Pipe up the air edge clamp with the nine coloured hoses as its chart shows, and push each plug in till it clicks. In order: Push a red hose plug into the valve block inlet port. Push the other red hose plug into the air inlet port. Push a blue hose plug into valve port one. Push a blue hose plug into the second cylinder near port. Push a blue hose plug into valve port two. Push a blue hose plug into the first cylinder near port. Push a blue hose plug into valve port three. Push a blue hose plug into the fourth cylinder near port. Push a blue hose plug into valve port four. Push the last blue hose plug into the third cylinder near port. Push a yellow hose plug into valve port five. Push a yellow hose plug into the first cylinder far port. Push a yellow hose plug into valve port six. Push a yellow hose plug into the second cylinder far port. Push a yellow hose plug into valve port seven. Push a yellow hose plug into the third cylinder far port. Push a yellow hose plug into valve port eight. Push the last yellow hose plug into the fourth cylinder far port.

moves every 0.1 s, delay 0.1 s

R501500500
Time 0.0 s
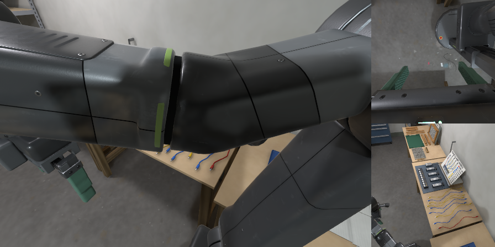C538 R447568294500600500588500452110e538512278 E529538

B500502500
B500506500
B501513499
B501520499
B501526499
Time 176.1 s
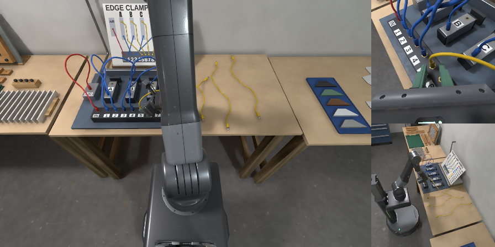C555 R452653377437570535548499587026e493517337 E500555

R531474493501493489500
R532486503501491486500
R531494510501491484500
R530497513502490483500
R529499514502490483500
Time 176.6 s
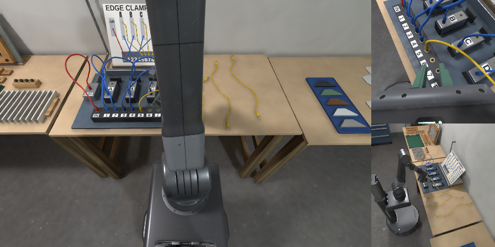C555 R470643378451583528532487594026e495510320 E500555

R529500515501490483500
R529501515501490483500
R529501515502490483500
R529502514502490482500
R529502515502490482500
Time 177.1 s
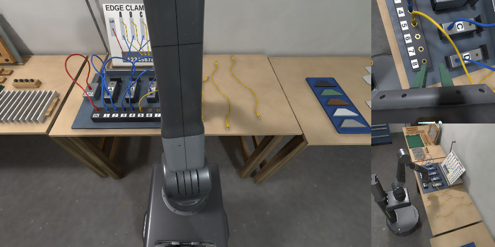C555 R485643386474594523508478597026e494510321 E500555

R529502516502490483500
R529502516502490483500
R529502516502490483500
R528502516502489483500
R529502516502489483500
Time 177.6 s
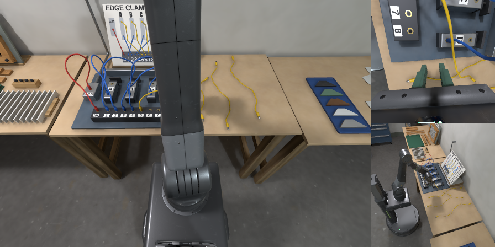C555 R501644395498597524483476596026e494512327 E500555

R529501516501490483500
R529501516502490483500
R529501516502490483500
R529501516502490483500
R529500517502490483500
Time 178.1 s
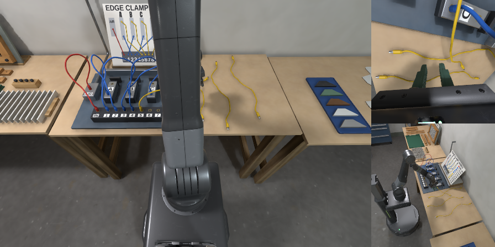C555 R516645404523593528459483590026e495516335 E500555

R528500517502490483500
R527500516502490484500
R526499515502490485500
R524499514502491486500
R519499512501492488500
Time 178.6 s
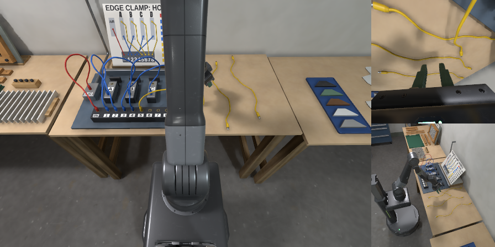C555 R530645412542583536440495580026e501520342 E500555

R514499509501494491500
R507498505501497495500
hold
R500499499
hold
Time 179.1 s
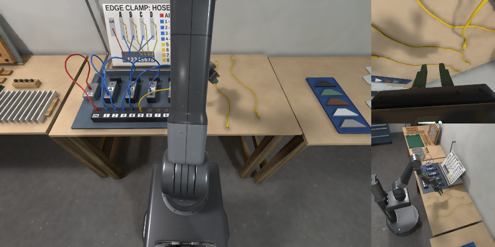C555 R534645415547579539436500577026e503521345 E500555

hold
R498502513501498499500
R497505528501496499500
R495509542502495499500
R494510550502494498500
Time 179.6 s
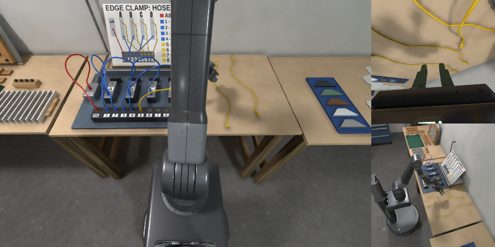C555 R534646423547578542433500574026e503526351 E500555

R494512553502494498500
R494515551502494498500
R495522540502495498500
R496527527502496499500
R497526514
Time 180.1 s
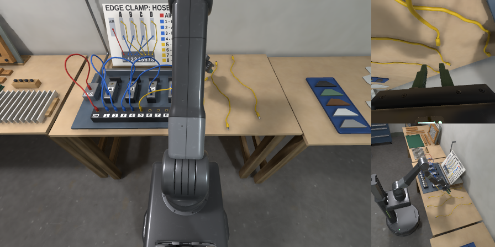C555 R530658449545575549426500567026e503540367 E500555

R499521504
R500512499
hold
hold
hold
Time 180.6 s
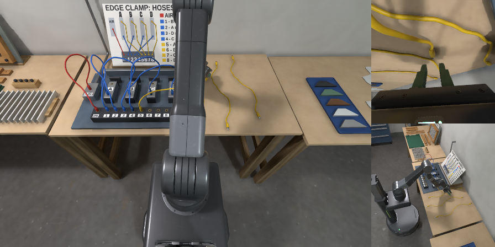C555 R530664450544575550425500567026e504544371 E500555

R499508498502498498500
R499517498504497496500
R499520498504497497500
R499516499502498499500
R500509499
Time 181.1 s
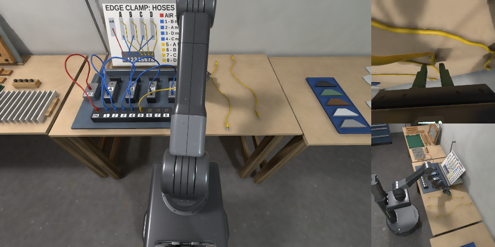C555 R530671450545571555423500564026e507550375 E500555

hold
R499500499
hold
R500499500500500500474
R500499500
hold
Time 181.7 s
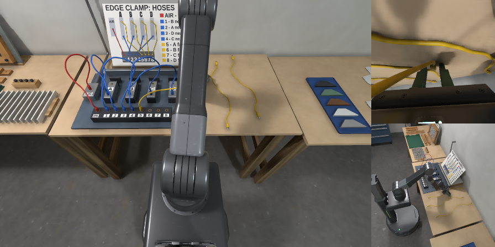C555 R530672450545571555423500564026e507551376 E500555

hold
hold
hold
hold
hold
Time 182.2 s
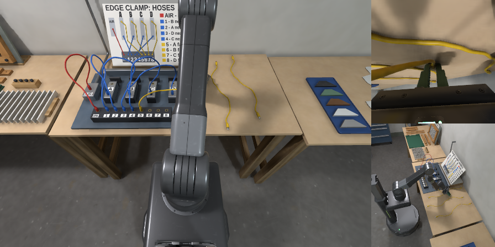C555 R530672450545571555423500564012e507551376 E500555

hold
hold
hold
R500486499
R500471498
R498461496498500502500
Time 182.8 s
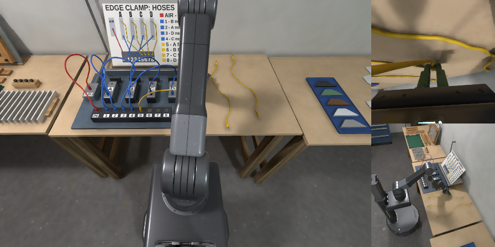C555 R530667450545571555423500564012e506546372 E500555

R498460494495500504500
R497464494494500505500
R497469494494500504500
R498472495494500504500
R497473494494500504500
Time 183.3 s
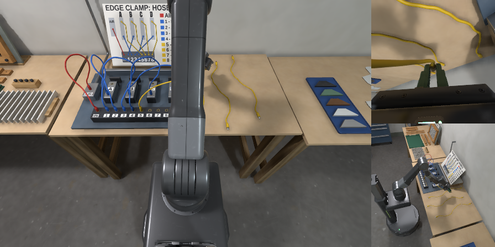C555 R528647447538580547422500563012e500533361 E500555

R497472493494501505500
R497470493493501506500
R496464492491500507500
R494457490489500508500
R488452489487500510500
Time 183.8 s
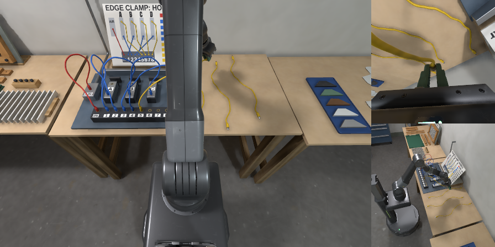C555 R526628443527590534423500564012e498524349 E500555

R480451488485500512500
R468455489484500512500
R460460490485500512500
R453468491485500512500
R448474491486500511500
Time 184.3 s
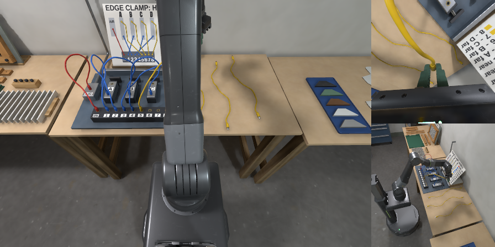C555 R509608439508599511422499563012e495521345 E500555

R445481493487500510500
R444485494488500509500
R444490495489501509500
R443493495490501508500
R443496495491501507500
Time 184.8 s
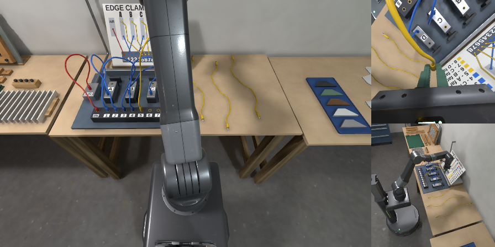C555 R475601436490599489422500563012e486526350 E500555

R442498496491500507500
R442499496491500507500
R443501497491501507500
R443503496491501508500
R444504496491500508500
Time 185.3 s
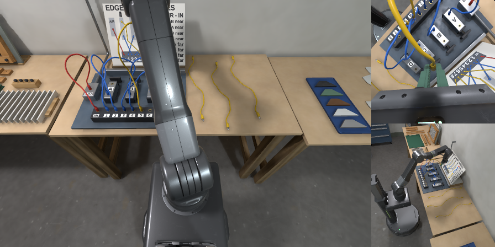C555 R444601434478594473422500563012e475534357 E500555

R444507496491500508500
R444510496491501508500
R445514496490501508500
R449519495490500508500
R454528494490500508500
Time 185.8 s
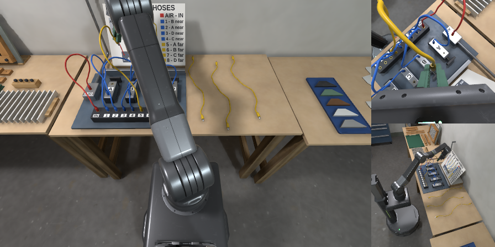C555 R415609432466584457422500563012e463549366 E500555

R461535494491501508500
R471543494492501508500
R481549494493501507500
R487553494494501506500
R490552494495500505500
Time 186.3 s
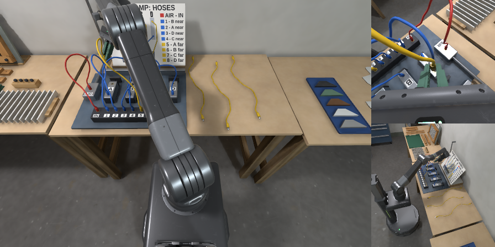C555 R402634429456572446422500563012e457564374 E500555

R494548493496500503500
R497542493
R500532494
R501523495500500500500
R501512497
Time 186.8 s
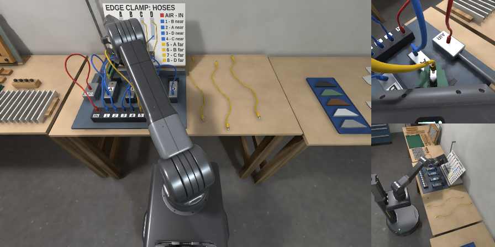C555 R400653426455569444422500563012e455573377 E500555

hold
hold
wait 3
R502498499
hold
hold
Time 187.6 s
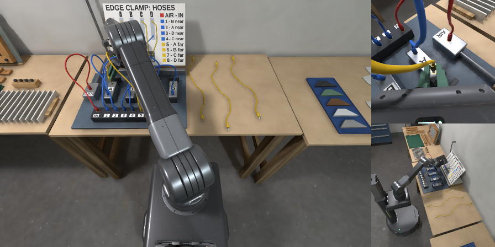C555 R400653426455569444422500563012e455573377 E500555

hold
R501503499
R501506499
R501509499
R501508499
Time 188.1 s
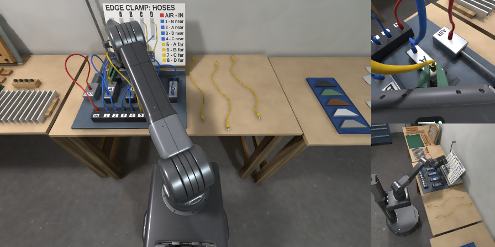C555 R400656426455569444422500563012e454575378 E500555

R501505499
hold
hold
R501504499
R501507499
R501508499
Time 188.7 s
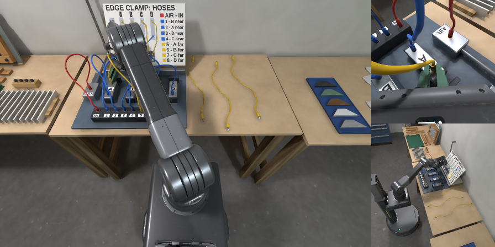C555 R400658426454569444422500563012e454576379 E500555

R501508499
R501510499
R501510499
hold
hold
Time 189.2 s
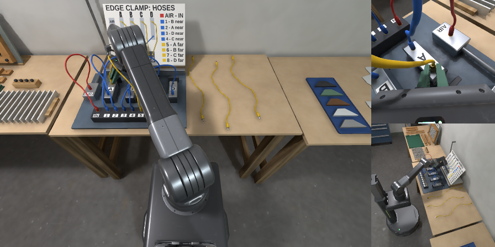C555 R400659427454569444422500563012e454578380 E500555

R501503499
R501498499
hold
R501497499
hold
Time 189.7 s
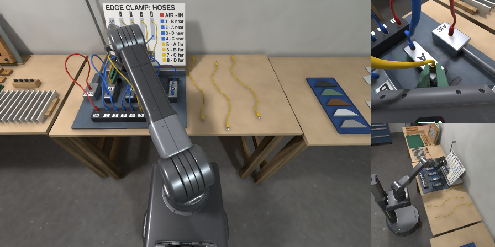C555 R400659426455569444422500563012e454577379 E500555

hold
R501498499500500501514
R501499499
hold
hold
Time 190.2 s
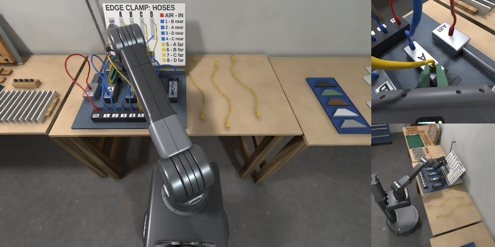C555 R400659426454569444422500563024e454577379 E500555

hold
hold
R507490506
R514479514501501498500
R520468521503503494500
R521462523504506490500
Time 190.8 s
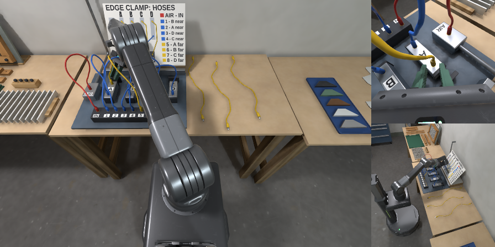C555 R406649433457573447424503565026e457575379 E500555

R519462519505508487500
R516466513506510485500
R513469508505511485500
R512470505505512485500
R512470504504513486500
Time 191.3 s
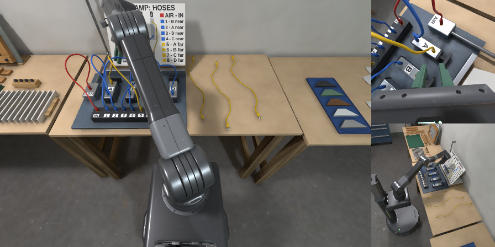C555 R414632439470587462442514580026e458563374 E500555

R512469503504513487500
R514471502503514487500
R517472500503515488500
R523475497502516489500
R529478495501516489500
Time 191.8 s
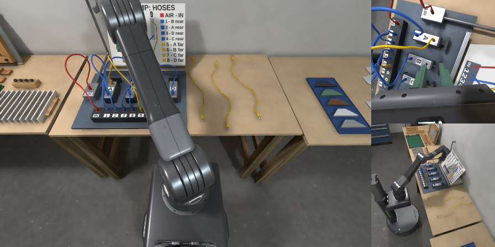C555 R421619440480594473467519592026e460552367 E500555

R535482493501517490500
R541485491501517490500
R547487488500517491500
R551491487499517492500
R554494486499517493500
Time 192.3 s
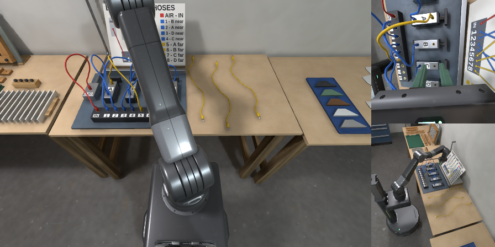C555 R444612436488597478501522598026e470537359 E500555

R556497484498517493500
R556499483497516494500
R556500484497515494500
R555502483497515494500
R555504481496515494500
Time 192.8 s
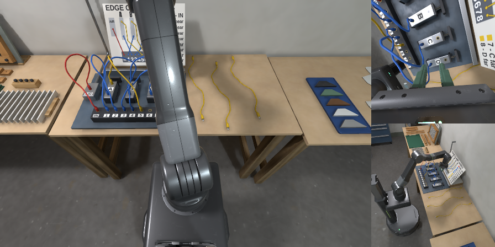C555 R476612427493597476536525590026e483528352 E500555

R554505480496515494500
R553507479495515493500
R552509476494515493500
R551511474494515493500
R549513473494515492500
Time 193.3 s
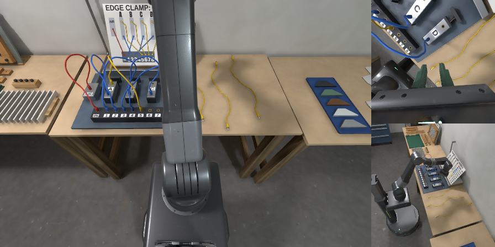C555 R501616416496595469560527575026e494524349 E500555

R547515471493515491500
R544518469492515491500
R542520467491515491500
R539523464491515490500
R535525463491514489500
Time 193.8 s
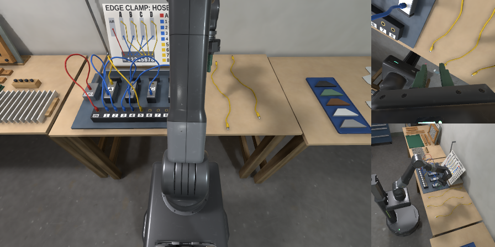C555 R525627399501590456583524551026e503525350 E500555

R531527462491513489500
R529529461491513489500
R528531460490513489500
R527531460490513488500
R526532462490512488500
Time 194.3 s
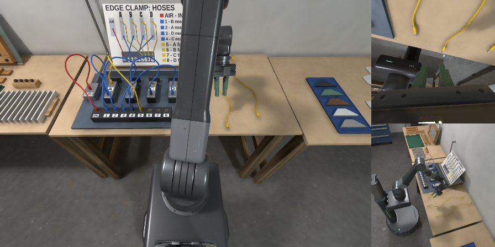C555 R542645377505579438597511522026e511530355 E500555

R524533464491511489500
R519535471492508491500
R513534479494506493500
R506529489497503496500
R502522496
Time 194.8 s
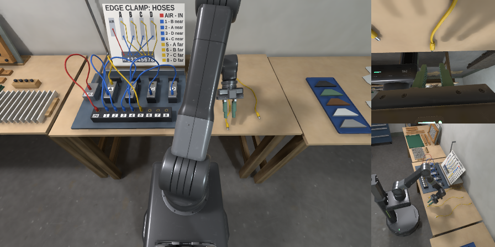C555 R550662366507570429599501510026e519541366 E500555

R500512499
hold
R499500499
hold
hold
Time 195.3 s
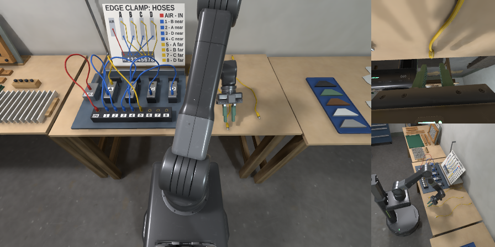C555 R550664366507571430599501510026e520543368 E500555

hold
R499499500
R498499500
hold
R499500499
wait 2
R499507498500504499500
R499515498500508499500
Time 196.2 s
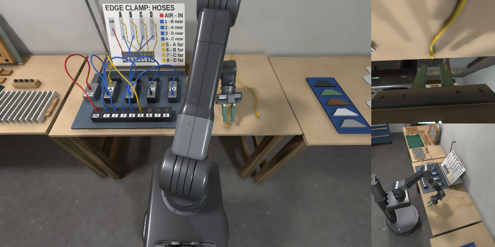C555 R550664366507571430600500510026e520544369 E500555

R500519498500507500500
R500517498501505500500
R500510498
R500503499
R499500500500500500500
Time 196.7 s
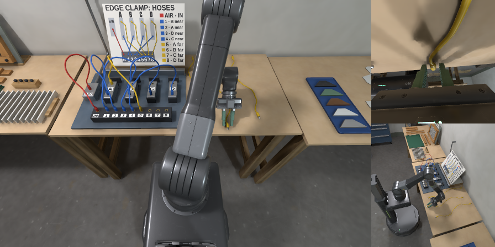C555 R550672365500571430600500500026e523549372 E500555

R499500500500500500474
hold
hold
hold
hold
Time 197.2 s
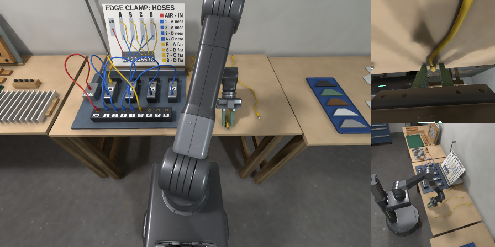C555 R550673365500571430600500500013e523549372 E500555

hold
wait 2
R500486499
R500471499
R500458500503498502500
R501451501505497503500
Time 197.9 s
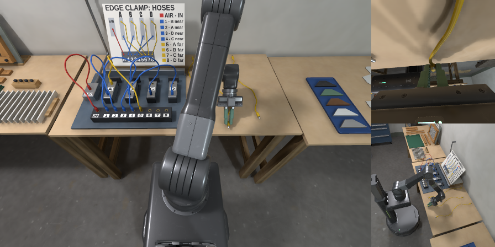C555 R550662365500572431600501501012e521541366 E500555

R503446501507496504500
R504446502508495505500
R504446502509495506500
R504446503509495506500
R504445503510494506500
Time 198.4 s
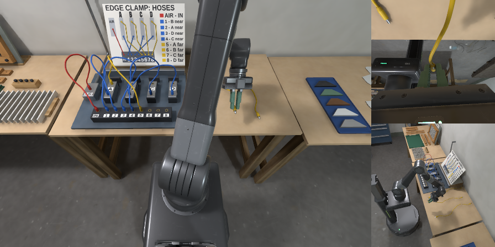C555 R552636367499581442599509510012e517522343 E500555

R504446502510494506500
R503446502511494506500
R502446503511493506500
R496449504513492507500
R491454504514492508500
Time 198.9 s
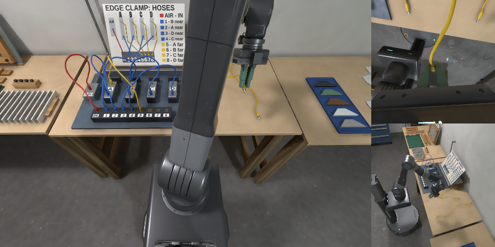C555 R553605369494592462595517527012e512511321 E500555

R484462504514492509500
R478472505515492509500
R472483506515492509500
R467492506515492509500
R461502507515491509500
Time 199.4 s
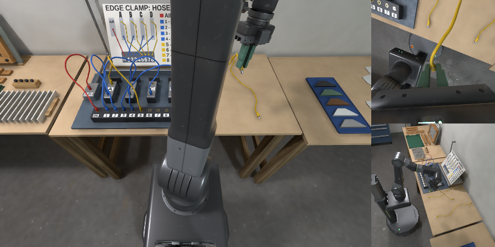C555 R543592372484597483587522544012e505507305 E500555

R456509507515491509500
R453516507515492509500
R451522507515493509500
R451527506514493508500
R451529506513493507500
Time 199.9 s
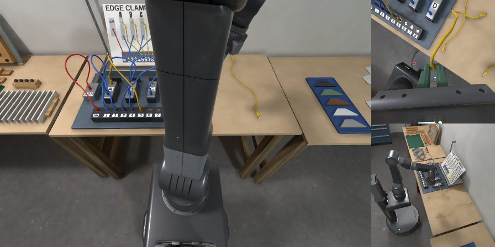C555 R518600376470595506575520562012e501505295 E500555

R452530506512493507500
R453531506512493508500
R453532505512493508500
R453531505512494507500
R453531504512494507500
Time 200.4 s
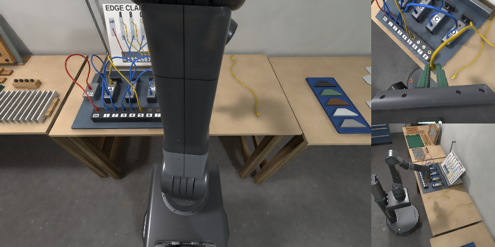C555 R490618380455586523563513577012e500506298 E500555

R453531504512493507500
R454532503512493507500
R454532501512494507500
R457532498511494507500
R462533495509494506500
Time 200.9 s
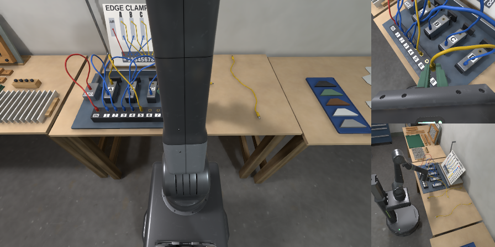C555 R468633381443575533553504584012e497509315 E500555

R473536497506496504500
R483537500504498502500
R491532501
R496524501
R499513500
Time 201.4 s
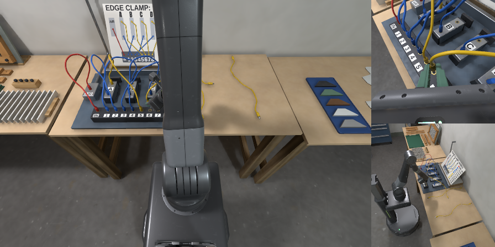C555 R457652380437569536549499587012e496518339 E500555

hold
R500500499
R500500499
hold
hold
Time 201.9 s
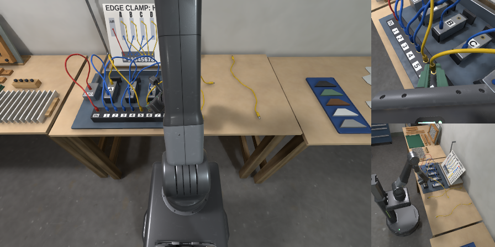C555 R457653380437569536549499587012e496519341 E500555

R500503499
R500508499
R500510499
R500509499
R500506499
